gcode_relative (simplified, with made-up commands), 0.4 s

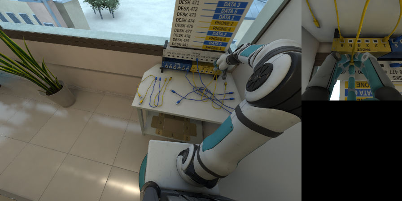R 682 -230 174, 67 -9 -74, 67 51 54, 17, tips 0 -13 145, 13 -3 146, 8 11 147, -14 19 146, -12 -4 147. Base. Camera 14 193 616, 58 5 -81, 9 -100 0

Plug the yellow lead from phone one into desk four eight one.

G91 G1 X15.5 Y-1.7 Z-0.4 A0.0 B-0.4 C0.0 S2.0
